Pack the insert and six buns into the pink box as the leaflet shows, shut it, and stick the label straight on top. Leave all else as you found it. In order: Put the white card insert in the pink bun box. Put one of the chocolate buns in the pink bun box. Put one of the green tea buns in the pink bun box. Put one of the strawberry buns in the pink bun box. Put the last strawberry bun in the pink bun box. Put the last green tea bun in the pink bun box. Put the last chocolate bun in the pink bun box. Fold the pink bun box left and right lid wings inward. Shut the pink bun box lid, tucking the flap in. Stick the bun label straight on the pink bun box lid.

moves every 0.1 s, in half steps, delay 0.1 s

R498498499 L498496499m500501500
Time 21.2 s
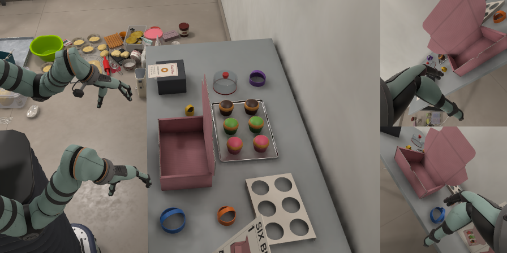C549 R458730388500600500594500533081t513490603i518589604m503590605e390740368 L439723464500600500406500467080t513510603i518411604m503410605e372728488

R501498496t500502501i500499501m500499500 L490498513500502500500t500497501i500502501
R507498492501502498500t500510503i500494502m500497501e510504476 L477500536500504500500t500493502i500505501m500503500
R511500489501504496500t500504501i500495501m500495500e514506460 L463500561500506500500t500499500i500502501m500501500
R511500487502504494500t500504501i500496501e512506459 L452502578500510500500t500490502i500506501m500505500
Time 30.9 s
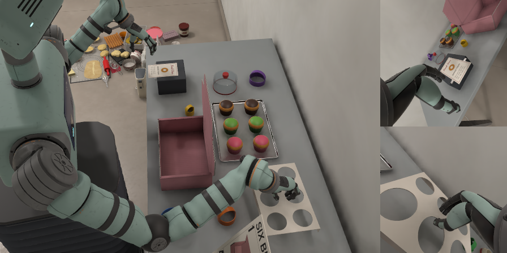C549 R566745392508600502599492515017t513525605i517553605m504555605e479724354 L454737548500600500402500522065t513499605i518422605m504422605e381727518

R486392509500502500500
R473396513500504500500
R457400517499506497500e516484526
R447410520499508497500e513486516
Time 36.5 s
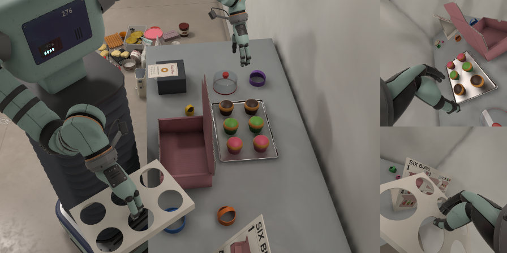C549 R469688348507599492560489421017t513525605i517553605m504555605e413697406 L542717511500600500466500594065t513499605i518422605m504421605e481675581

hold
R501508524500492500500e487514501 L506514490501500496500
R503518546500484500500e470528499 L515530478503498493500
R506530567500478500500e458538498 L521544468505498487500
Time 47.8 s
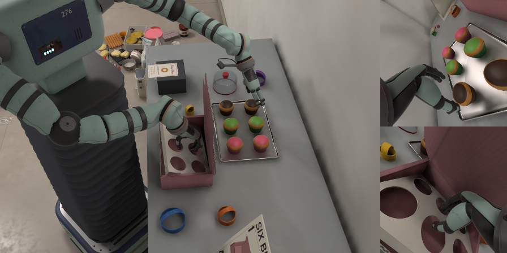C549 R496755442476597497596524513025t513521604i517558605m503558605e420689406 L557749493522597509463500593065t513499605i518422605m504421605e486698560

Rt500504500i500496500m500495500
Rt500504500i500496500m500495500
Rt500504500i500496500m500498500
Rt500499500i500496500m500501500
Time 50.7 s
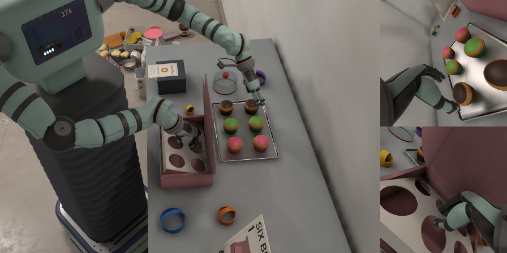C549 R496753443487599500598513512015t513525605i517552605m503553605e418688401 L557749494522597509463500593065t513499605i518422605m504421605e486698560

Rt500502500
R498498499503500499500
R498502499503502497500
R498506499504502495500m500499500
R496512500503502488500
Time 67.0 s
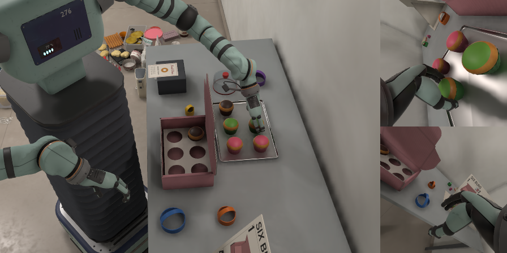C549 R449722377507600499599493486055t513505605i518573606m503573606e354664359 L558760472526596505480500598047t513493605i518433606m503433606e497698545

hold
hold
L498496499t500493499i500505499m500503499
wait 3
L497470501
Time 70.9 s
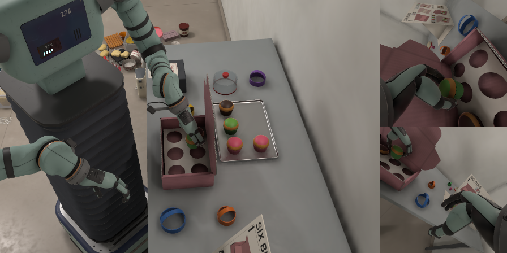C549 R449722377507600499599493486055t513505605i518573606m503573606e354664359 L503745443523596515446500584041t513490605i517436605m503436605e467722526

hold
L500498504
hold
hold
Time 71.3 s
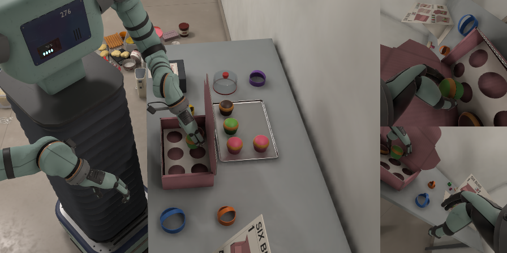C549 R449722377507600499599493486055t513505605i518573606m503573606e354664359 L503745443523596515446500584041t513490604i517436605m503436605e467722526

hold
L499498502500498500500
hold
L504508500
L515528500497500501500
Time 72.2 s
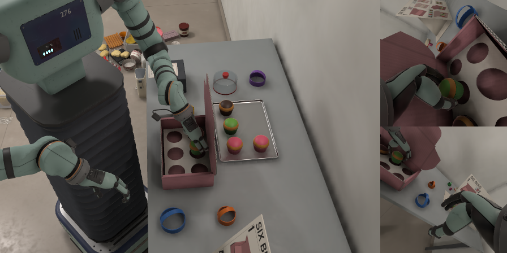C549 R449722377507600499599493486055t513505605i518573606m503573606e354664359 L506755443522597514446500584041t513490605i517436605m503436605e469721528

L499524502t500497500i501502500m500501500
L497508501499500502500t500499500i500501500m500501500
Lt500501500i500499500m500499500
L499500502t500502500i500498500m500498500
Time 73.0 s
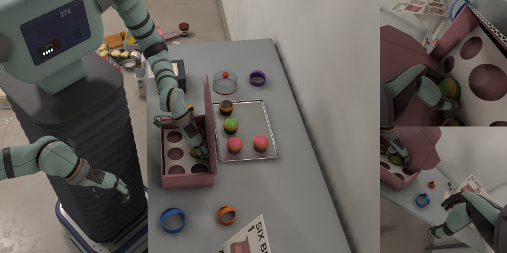C549 R449722377507600499599493486055t513505605i518573606m503573606e354664359 L506760443521597514446500584048t513494605i517435605m503433606e469721528

Lt500505500i501485500
Lt500499500i501490499
hold
Li501497499
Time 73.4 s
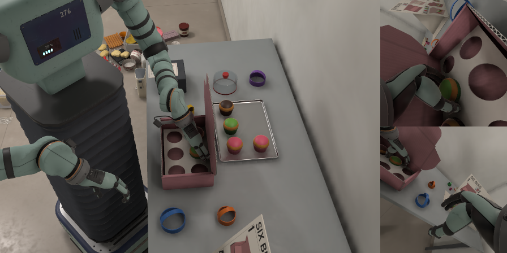C549 R449722377507600499599493486055t513505605i518573606m503573606e354664359 L506760443521597514446500584064t513500605i517421605m503425606e469721528

Li501500500
Li501502500
Li501503501
L499484502i500504501
L499458502i500505501
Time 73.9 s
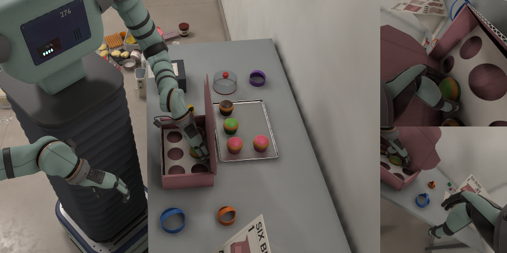C549 R449722377507600499599493486055t513505605i518573606m503573606e354664359 L506759443521597514446500584062t513498605i519420605m504425606e469721528

L493434508500502500500
L482418519500504500500i499503500e497500507
L472430545499512502500t500497500i499501500m500501500
L466462577499522504500t500499500m500500499
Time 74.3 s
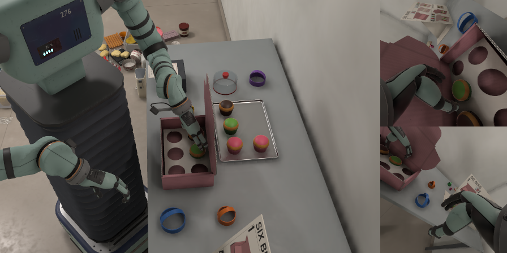C549 R449722377507600499599493486055t513505605i518573606m503573606e354664359 L503744447521597512450500586060t513497605i518424606m503424606e468721532

L461486599500528506500t500500499
L461496605500530506500t500501500m500499500
L463500606500532506500
L465498606499532508500
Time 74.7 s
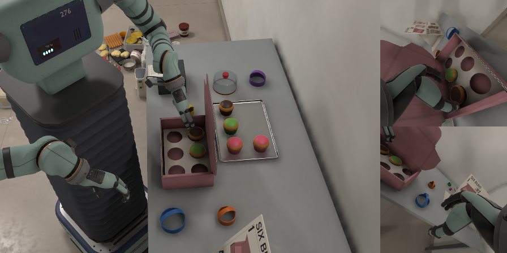C549 R449722377507600499599493486055t513505605i518573606m503573606e354664359 L494743468520598506470500596060t513497604i517424606m503424605e467711559

L474496606499530508500t500501500
L488496607500528506500
L512492606500524506500i500499500
L539490597499518504500
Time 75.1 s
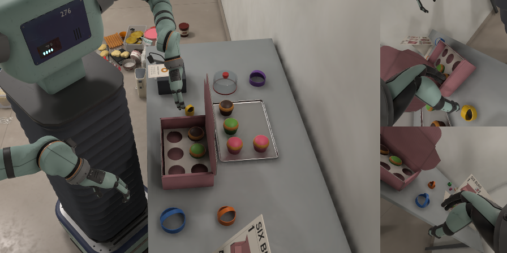C549 R449722377507600499599493486055t513505605i518573606m503573606e354664359 L491742488517599502489500599061t513498605i517424606m503424605e467692579

L565488581499512502500m500499500
L581486566499506502500
L593486547t500501500e573382477
L600488531e578402453
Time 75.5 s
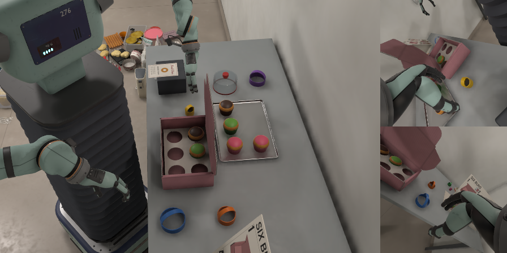C549 R449722377507600499599493486055t513505605i518573606m503573606e354664359 L508739506515599500497501600062t513498604i517423606m503423605e483654585

L603488506501496498500e563450454
L601492477501492498500e540518470
Re500502500 L586496450501492498500e531560471
L569502428500492500500
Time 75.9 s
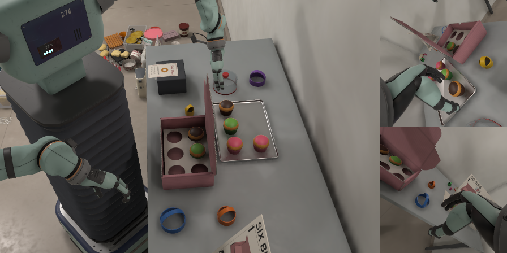C549 R449722377507600499599493486055t513505605i518573606m503573606e354665359 L530739502515599501493500600063t513499604i517423606m503423605e493654577

L556502412500490500500i500499500m500499500
L548506405501490498500
L545506402501492498500
L545506402499492497500
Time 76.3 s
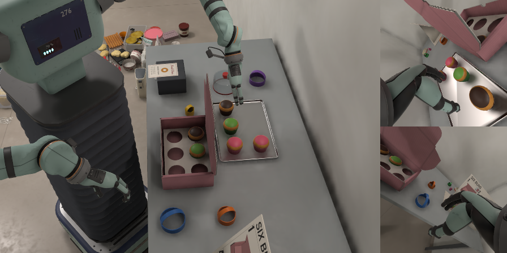C549 R450722377507600499599493486055t513505605i518573606m503573606e354664359 L542740483514599502486500599064t513499604i517422606m503422605e502671564

L543506401499490497500t500501500
L542506403500490500500
L544506404500492500500
L544508404499492497500
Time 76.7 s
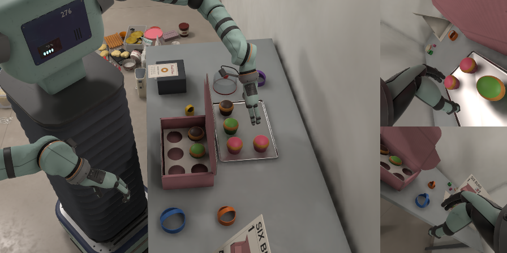C549 R449722377507600499599493486055t513505605i518573606m503573606e354664359 L553742462514599503480500598064t513499604i517422606m503422605e509682544

L533518421499492497500
L518532449501494498500
L507530472
L499514491
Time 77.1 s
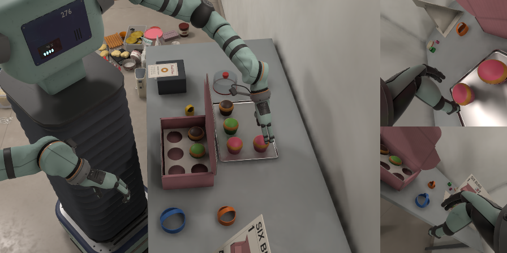C549 R449722377507600499599493486055t513505605i518573606m503573606e354664359 L560748449514599504476500597065t513500604i517422606m503422605e510687530

hold
hold
hold
hold
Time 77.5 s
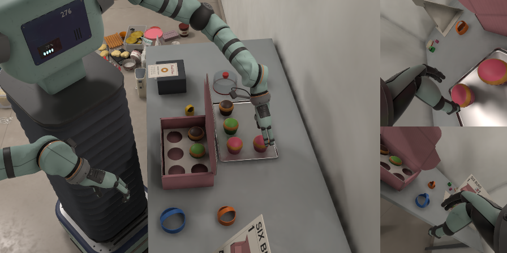C549 R449722377507600499599493486055t513505605i518573606m503573606e354664359 L559749449515599504476500597065t513500604i517422606m503422605e510688529

L498498499
L497496497
hold
hold
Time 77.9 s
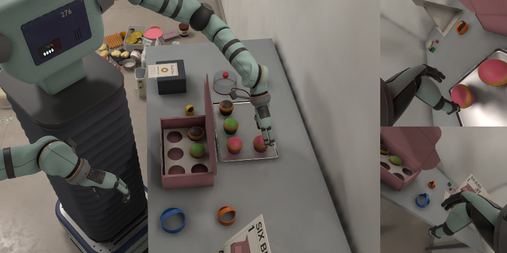C549 R449722377507600499599493486055t513505605i518573606m503573606e354664359 L559749449515599504476500597065t513500604i517422606m503422605e510688529

hold
L499512504
L500528506
L500532506
L500532506499500497500t500497500i500502500m500503500
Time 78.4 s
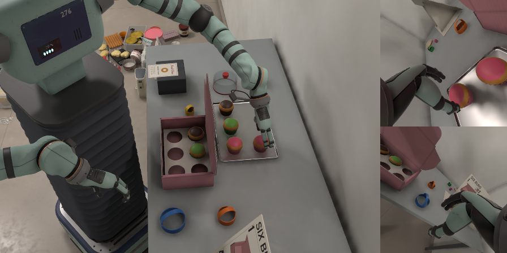C549 R449722377507600499599493486055t513505605i518573606m503573606e354664359 L560753450514599504476500597065t513500604i517422606m503422605e509690528

L499530504t500495500i500504500m500505500
L497524501t500495500
L497514501t500495500i500504500m500505500
Lt500495500i500504500m500505500
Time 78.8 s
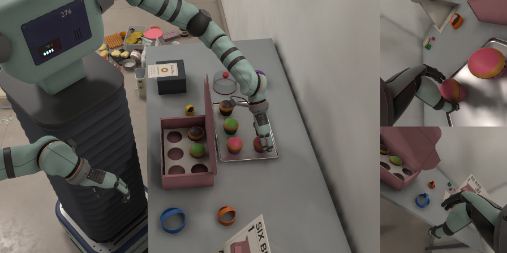C549 R449722377507600499599493486055t513505605i518573606m503573606e354664359 L560759450515599503476500597058t513496604i517425606m503426605e507692526

Lt500495500i500504500m500505500
Lt500495500i500504500m500505500
Lt500501500i500504500m500501500
Lt500496500i500501500
L498496499t500492500i500502500m500501500
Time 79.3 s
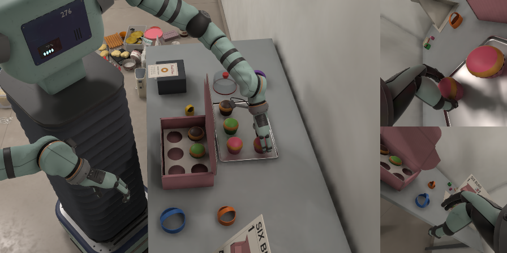C549 R449722377507600499599493486055t513505605i518573606m503573606e354664359 L560760450515599503476500597050t513493604i517430606m503431605e507693526

hold
Li500504500m500503500
Lm500504499
Li500505499
Lt500494499m500504499
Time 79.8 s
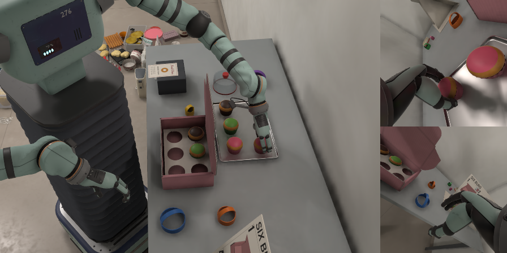C549 R449722377507600499599493486055t513505605i518573606m503573606e354664359 L560760450515599503476500597047t513490605i517430606m503431605e507693526

hold
hold
hold
hold
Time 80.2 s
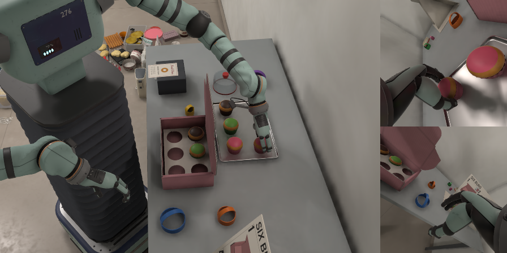C549 R449722377507600499599493486055t513505605i518573606m503573606e354664359 L560760450515599503476500597045t513490604i517431605m503432605e507693526

hold
L497494503t500492500i500504500m500504500
hold
hold
hold
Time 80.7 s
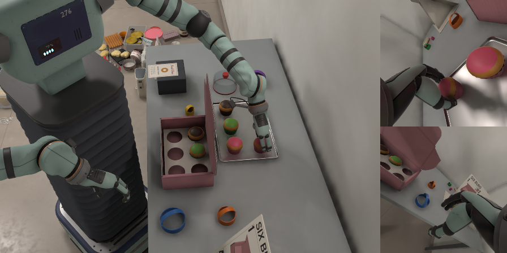C549 R449722377507600499599493486055t513505605i518573606m503573606e354664359 L559760450515599503476500597044t513489605i517432605m503433605e507693526

L499470502
L499442504
L490422515
L482416534
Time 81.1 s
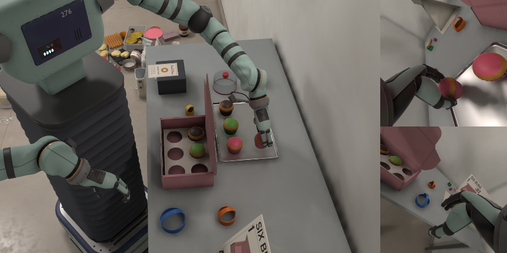C549 R449722377507600499599493486055t513505605i518573606m503573606e354664359 L559750451516599503476500597043t513488605i517432605m503433605e509688532

L469438563
L457468588
L450484599
L450490601
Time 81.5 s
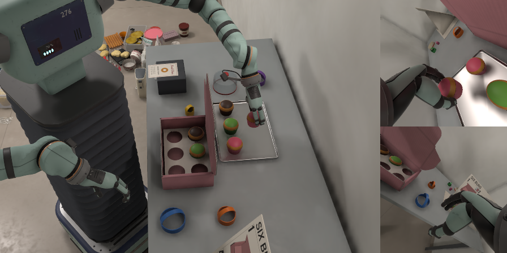C549 R449722377507600499599493486055t513505605i518573606m503573606e354664359 L551741468516599503476501597042t513488605i517432605m503434605e506679552

L451490603e465450589
L449490602
L444492598501502503500
L437492594501506503500
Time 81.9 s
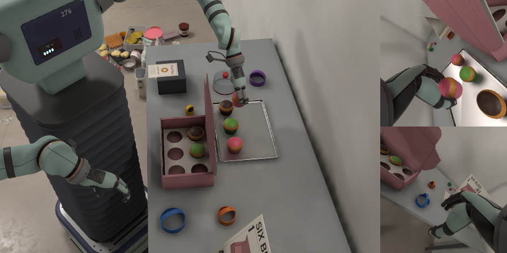C549 R449722377507600499599493486055t513505605i518573606m503573606e354664359 L539739490516599503476501597042t513488605i517432605m503434605e498666571

L425488582500512500500
L413488569500518500500
L399488549501524503500
L391488530501530503500e479442515
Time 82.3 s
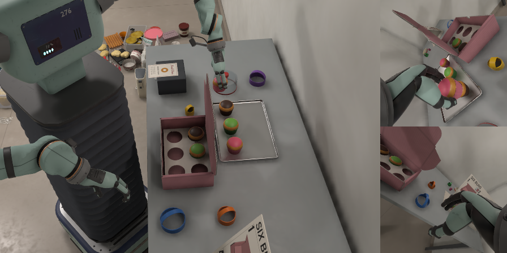C549 R449722377507600499599493486055t513505605i518573606m503573606e354664359 L524737504516599501486501599042t513488605i517432605m503434605e493650578

L389488508501532503500e475478520
L392490485499528502500e472518523
Re500500500 L408492455e463578528
L430496427498498499500e462632515
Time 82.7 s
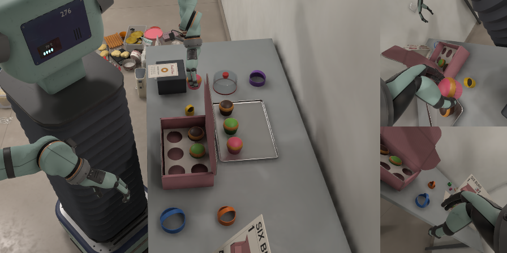C549 R449722377507600499599493486055t513505605i518573606m503573606e354665359 L499736501516599498507500600042t513488605i517432605m503434605e484652584

L462496406496482499500e474658485
L490498395496470500500e487664450
L506498393496466500500e494656422
L511500395496464499500
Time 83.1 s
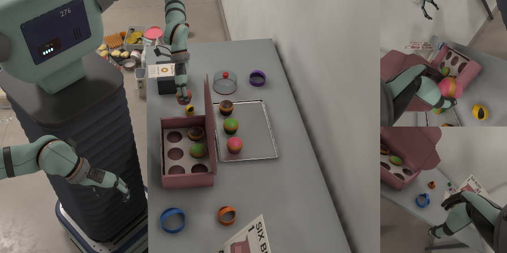C549 R449722377507600499599493486055t513505605i518573606m503573606e354664359 L495736479517599499488503599042t513488605i517432605m503434605e480687575

L512500397496464499500
L513500402496464499500t501494499i500504500
L513500402496464499500
L513500402496464499500
